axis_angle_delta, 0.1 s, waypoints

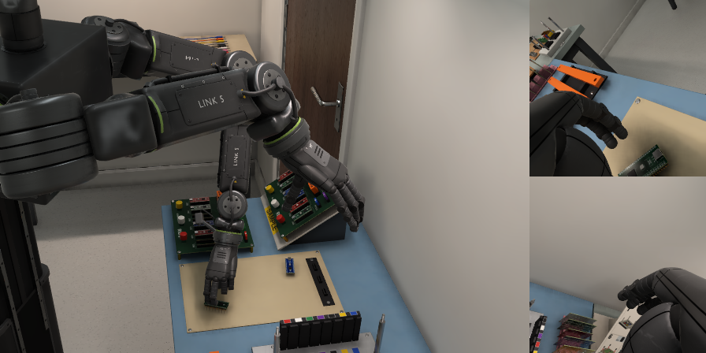R 560 -102 502, 0 0 -100, 100 0 0, 81, tips 13 -10 103, 18 89 104, 3 90 105, -11 90 102, -24 88 86. L 313 165 43, 0 0 -100, -3 100 0, 40, tips 12 -13 105, 20 -66 106, 5 -65 105, -8 -34 55, -18 -33 50. Base. Camera 640 -829 1020, -19 82 -54, 97 24 3

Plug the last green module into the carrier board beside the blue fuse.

right position: 0.0 0.1 0.0
left position: 0.1 -0.1 -0.3; rotation: -0.10 -0.02 -0.99 0.5; gripper: 3.9; thumb: 0.0 0.0 0.0; index: 0.0 0.0 0.0; middle: 0.0 -0.1 0.0; ring: 0.0 0.0 -0.1; little: 0.0 0.0 0.0
base: 0.0 0.0 0.0
